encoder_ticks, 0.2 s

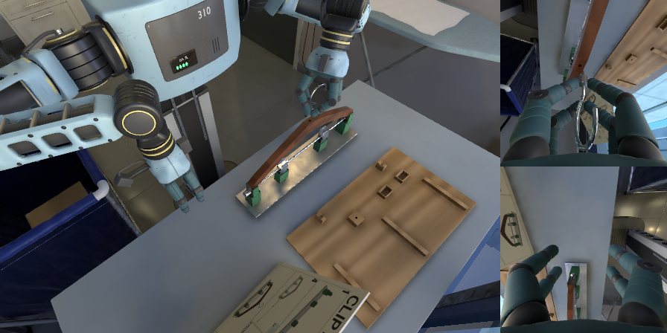R joints 108 73 -101 141 -86 88 68, 337 -220 192, 8 0 -100, -100 1 -8, 69, tips 19 -43 131, 19 43 131, -19 43 131, -19 -42 132. L joints 53 49 -36 128 -94 98 87, 400 118 248, 15 -40 -90, 94 33 1, 9, tips 19 12 131, 19 -13 131, -19 -6 129, -19 7 128. Torso joints 752. Base. Camera 656 -276 682, -45 34 -83, 66 75 -4
3279,2876,897,3650,1064,3049,2827,69,19,-43,131,19,43,131,-19,43,131,-19,-42,132,2655,2603,1637,3509,982,3157,3032,9,19,12,131,19,-13,131,-19,-6,129,-19,7,128,752,0,0,2048

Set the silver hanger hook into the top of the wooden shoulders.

3278,2874,896,3649,1063,3049,2827,69,19,-42,131,19,43,132,-19,43,131,-19,-43,132,2638,2615,1635,3525,977,3149,3036,0,19,6,129,19,-4,128,-19,-6,127,-19,7,129,752,0,0,2048
